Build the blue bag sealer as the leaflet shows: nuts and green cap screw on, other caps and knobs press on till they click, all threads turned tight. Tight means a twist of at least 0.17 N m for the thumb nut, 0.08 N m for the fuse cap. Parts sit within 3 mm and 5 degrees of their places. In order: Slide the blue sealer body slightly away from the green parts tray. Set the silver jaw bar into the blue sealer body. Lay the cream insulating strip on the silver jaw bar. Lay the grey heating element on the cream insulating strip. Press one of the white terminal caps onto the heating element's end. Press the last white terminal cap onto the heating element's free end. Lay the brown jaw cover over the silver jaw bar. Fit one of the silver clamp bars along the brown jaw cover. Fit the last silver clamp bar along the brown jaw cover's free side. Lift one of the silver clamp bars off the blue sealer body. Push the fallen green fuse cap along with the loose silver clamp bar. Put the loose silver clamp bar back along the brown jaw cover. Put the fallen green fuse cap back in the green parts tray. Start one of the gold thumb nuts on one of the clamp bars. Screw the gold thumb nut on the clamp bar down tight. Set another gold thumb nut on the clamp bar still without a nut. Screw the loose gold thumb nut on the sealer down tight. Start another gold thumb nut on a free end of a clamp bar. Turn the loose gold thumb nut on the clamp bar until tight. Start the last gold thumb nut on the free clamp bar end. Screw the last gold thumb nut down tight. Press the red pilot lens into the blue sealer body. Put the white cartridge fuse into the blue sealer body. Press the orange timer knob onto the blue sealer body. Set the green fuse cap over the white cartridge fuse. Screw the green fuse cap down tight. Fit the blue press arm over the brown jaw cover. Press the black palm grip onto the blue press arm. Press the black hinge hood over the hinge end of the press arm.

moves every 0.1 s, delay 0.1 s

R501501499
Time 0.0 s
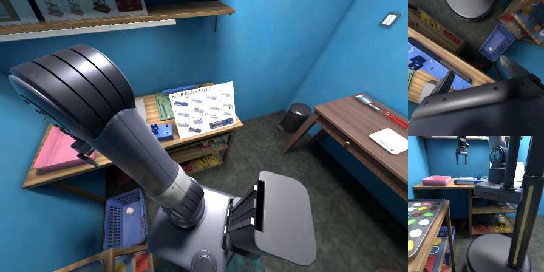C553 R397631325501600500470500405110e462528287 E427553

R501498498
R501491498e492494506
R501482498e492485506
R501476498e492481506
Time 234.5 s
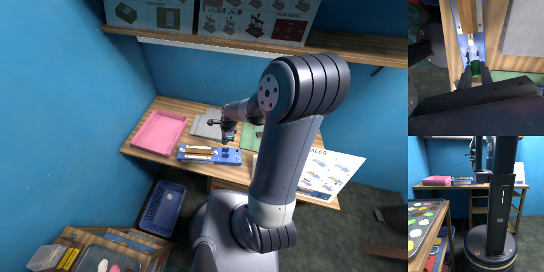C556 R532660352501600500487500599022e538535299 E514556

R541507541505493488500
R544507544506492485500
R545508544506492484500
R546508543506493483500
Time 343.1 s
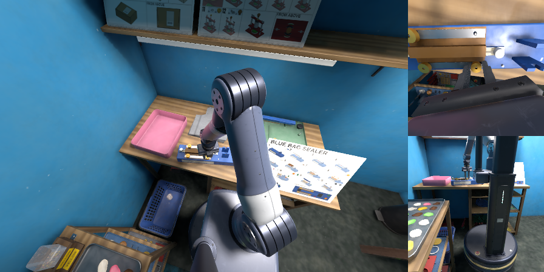C556 R506687338500600500600500504030e518549312 E514556

R501499500500559501500
R501499499500559500500
R501499499500560500500
R500499500500560500500
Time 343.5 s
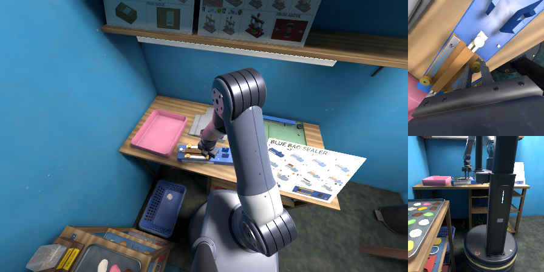C556 R507687338500600500567500426022e518549312 E514556

R500499500500561500500
R500499500500561501500
R500499500500560501500
R500499500500560501500
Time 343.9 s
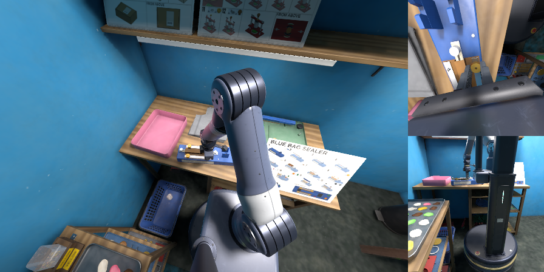C556 R507687338500600500484500401022e518549312 E514556

R500499500500560501500
R500499500500561501500
R500499500500560501500
R500499501500560501500
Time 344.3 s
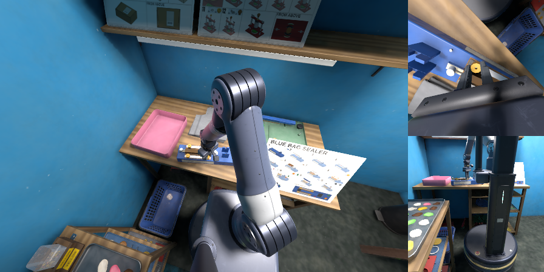C556 R507687338501600499413500451022e518549312 E514556

R500499501501560501500
R501499501501561501500
R501499501501561501500
R501499501501560501500
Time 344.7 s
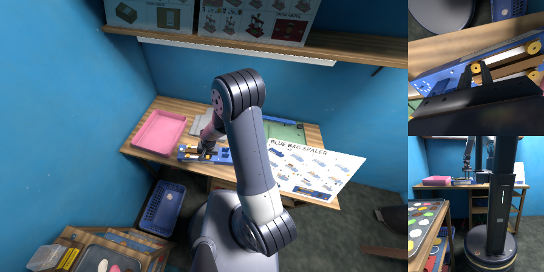C556 R507687338501600499408501538022e518549312 E514556

R501499501501560501500
R501499501501561501500
R501499501501560501500
R501499500501560501500
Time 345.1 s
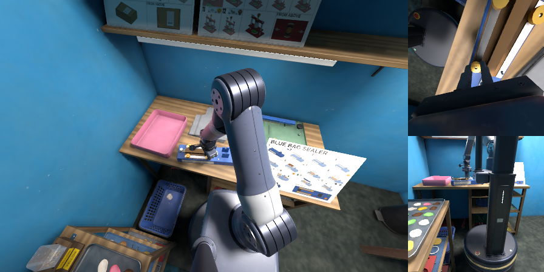C556 R506687338500600499472501596022e518549312 E514556

R501499500501561501500
R501499500501561500500
R502498500500560500500
R502498500500556500500
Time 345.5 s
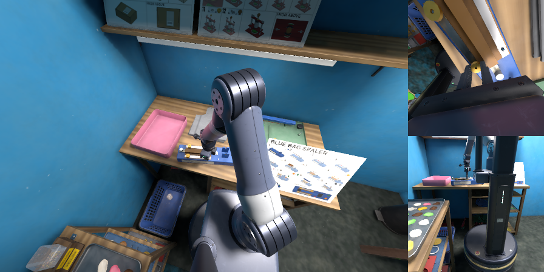C556 R506687338500600500558500582022e518549312 E514556

R501498500500535500500
R501498500500513500500
hold
hold
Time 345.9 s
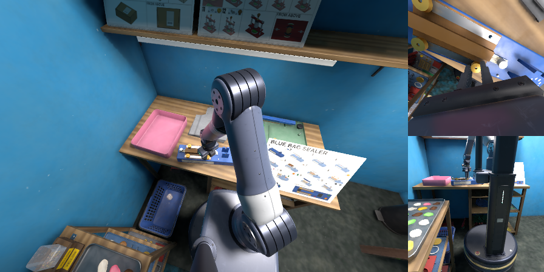C556 R506687338500600500580500559022e518549312 E514556

R501498500500475500510
R501498499501450500508
R501499499500440500500
R501500499500440500500
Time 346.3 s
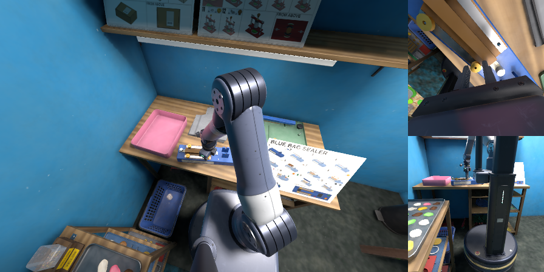C556 R506687338500600500545500589030e518549311 E514556

R501500499500439500500
R501499499500440500500
R501499499500440499500
R501499499501440500500
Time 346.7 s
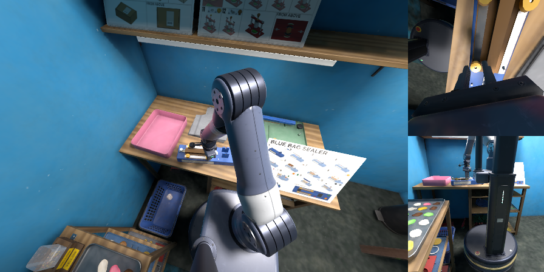C556 R507687338500600500448500586030e518549312 E514556

R501500499500439500500
R501500500500440500500
R500500500500439500500
R501499499500439500500
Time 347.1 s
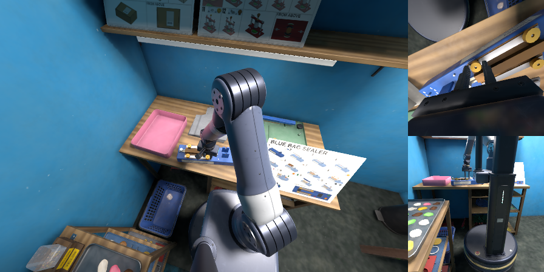C556 R506687338500600500401500512030e518549312 E514556

R501499499501440499500
R501499499501440500500
R501499499500440500500
R501499499500439499500
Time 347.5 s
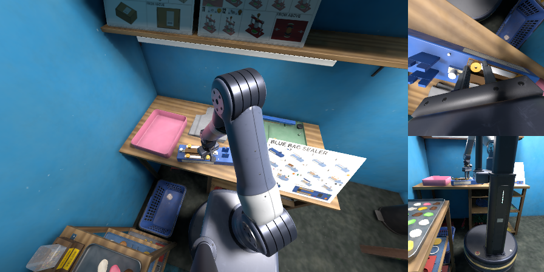C556 R507687338500600500428500430030e518549311 E514556

R501500500500440499500
R501500500500440500500
R501499499500440500500
R500499499501440500500
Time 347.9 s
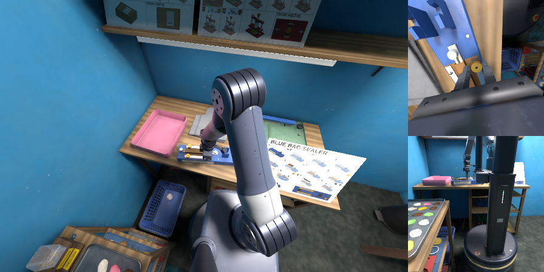C556 R507687338500600500510500400030e518549312 E514556

R500499499501440500500
R501500499500440500500
R501499499500440499500
R501499500500440499500
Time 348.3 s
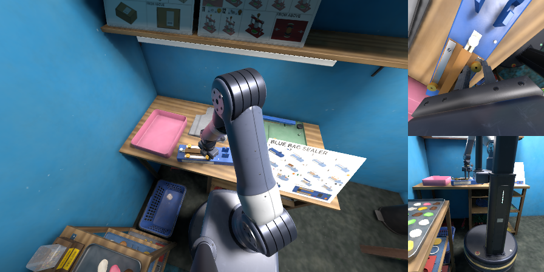C556 R506687338500600500583500445030e518549311 E514556

R501499499500439500500
R501500499500444500500
R501500499500465500500
hold
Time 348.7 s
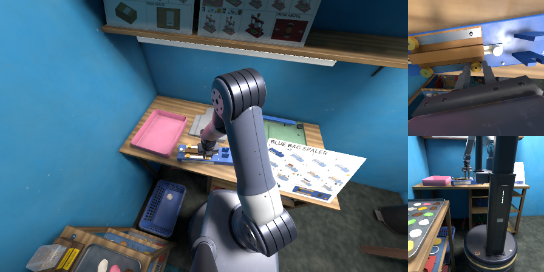C556 R506687338500600500598500517030e518549312 E514556

hold
hold
R501499500501525501470
R501499500500550501500
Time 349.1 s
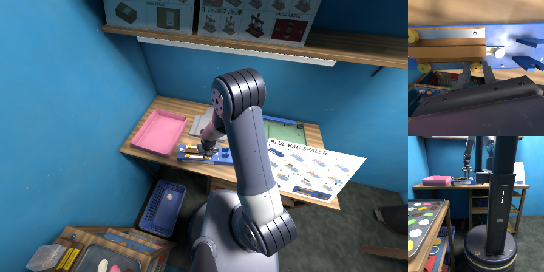C556 R507687338500600500600500505024e518549312 E514556

R501499499500559500500
R501499499500559500500
R500499499500560500500
R500499499500561501500
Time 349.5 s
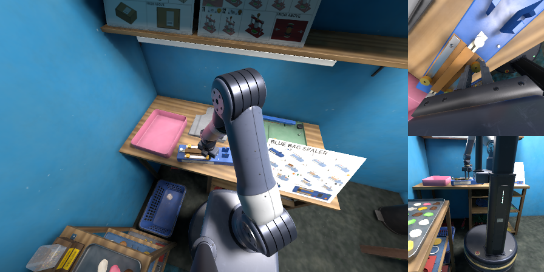C556 R507687338500600500567500426022e518549311 E514556

R500499499500560501500
R500499500500560501500
R500499500500561501500
R500499500500561501500
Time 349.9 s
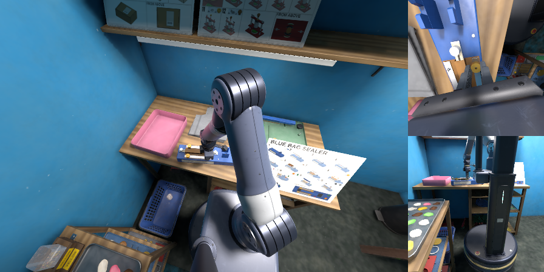C556 R507687338501600500483500401022e518549312 E514556

R500499500500560501500
R500499500500560501500
R500499501500561501500
R500499501501560501500
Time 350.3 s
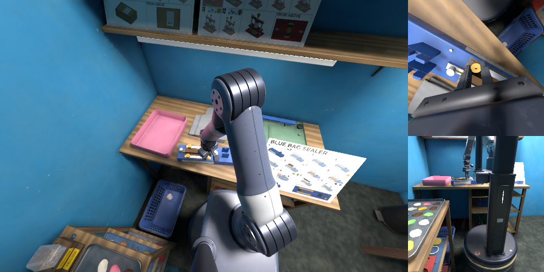C556 R507687338501600499413501452022e518549312 E514556

R500499501501560501500
R500499501501560501500
R501499501501561501500
R501499501501560501500
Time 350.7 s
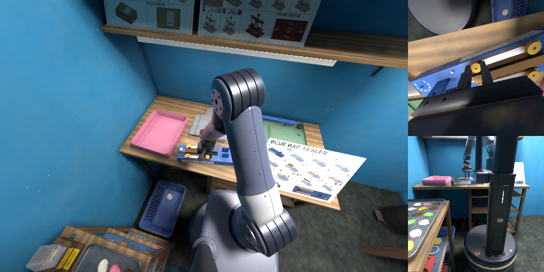C556 R507687338501600499408501538022e518549312 E514556

R501499501501560501500
R501499501501560501500
R501499501501561501500
R502499501501560500500
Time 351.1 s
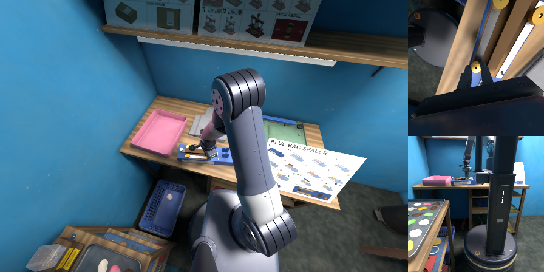C556 R506687338500600499471501596022e518549312 E514556

R502499500501561500500
R502499500501561500500
R502499500501560500500
R502499500501556500500
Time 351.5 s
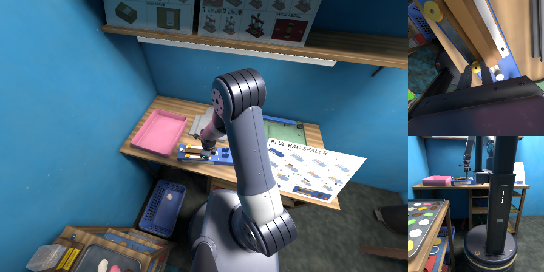C556 R506687338500600499558501582022e518549312 E514556

R502499500500535500500
R501498499500513500500
hold
hold
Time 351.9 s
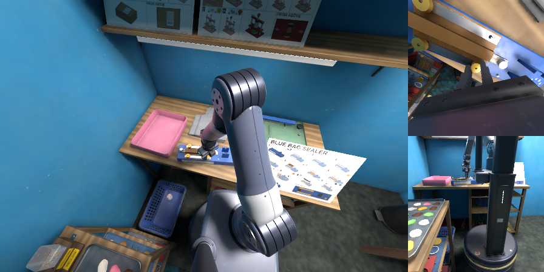C556 R506687338500600500580500560022e518549312 E514556

R501498499500475500510
R501498499501450500508
R501499500501440500500
R501500499500440499500
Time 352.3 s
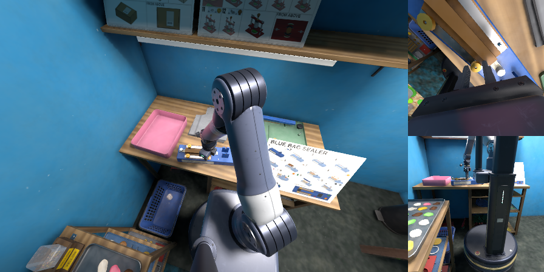C556 R506687338500600500534500594030e518549312 E514556

R501500499500440499500
R501499499500441500500
R501499499500441500500
R501499500500440500500
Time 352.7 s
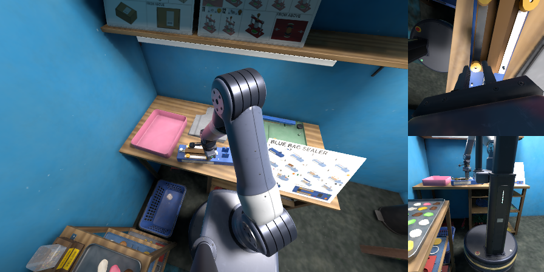C556 R507687338500600500448500586030e518549311 E514556

R501500500500439500500
R501500499500440500500
R501499499501441500500
R501499499501440500500
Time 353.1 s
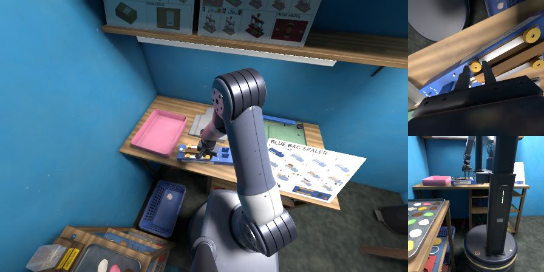C556 R507687338500600500401500513030e518549311 E514556

R501499499500439499500
R501500499500440499500
R500500500500441500500
R501499500500441500500
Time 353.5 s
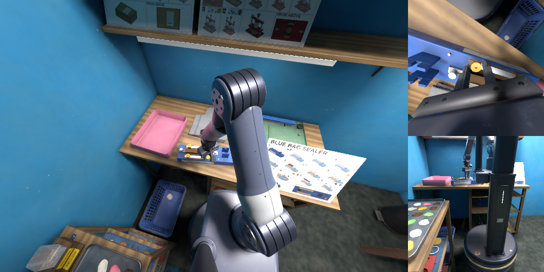C556 R507687338500600500420500439030e518549311 E514556

R501499499500439500500
R501499499500440500500
R501500499501440500500
R501500500501440500500
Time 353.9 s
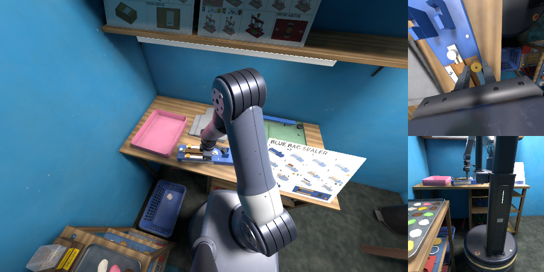C556 R507687338500600500508500400030e518549312 E514556

R501499499500439499500
R500499499500440499500
R500499499501441500500
R501499500501441500500
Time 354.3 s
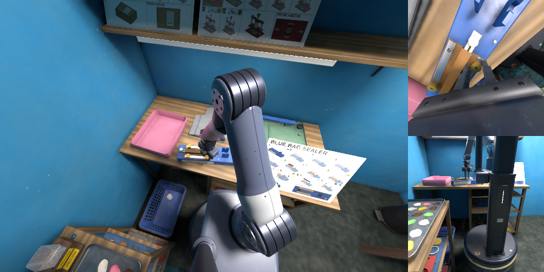C556 R506687338500600500583500445030e518549311 E514556

R501499499500440500500
R501500499500444500500
R501500499500464500500
hold
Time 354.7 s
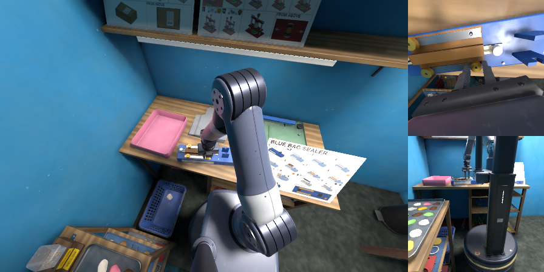C556 R507687338500600500599500516030e518549312 E514556

hold
hold
R501499500500525500470
R501499500500549500500
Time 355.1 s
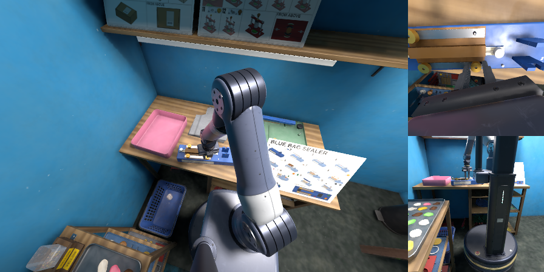C556 R507687338500600500600500504027e518549312 E514556

R501499499500558500500
R501500499500559500500
R500499499500560501500
R500499499500559501500
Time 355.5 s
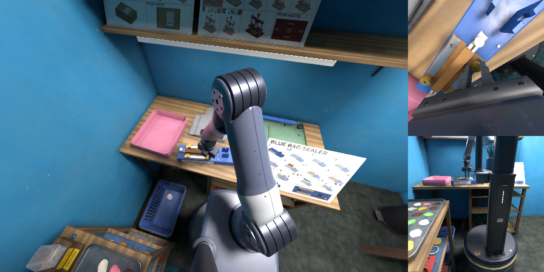C556 R507687338500600500567500426022e518549311 E514556

R500499499500559500500
R500499500500559500500
R500499500500560501500
R500499500500560501500
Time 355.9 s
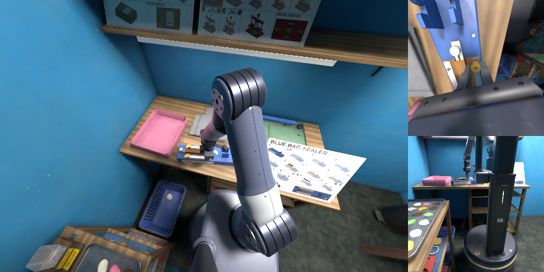C556 R507687338501600500485500401022e518549312 E514556

R500499500500560501500
R500499500500560501500
R500499501500559501500
R500499501501559501500
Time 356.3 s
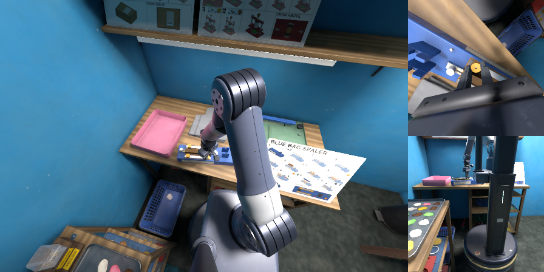C556 R507687338501600499414500449022e518549312 E514556

R500499501501560501500
R500499501501560501500
R501499501501559501500
R501499501500560501500
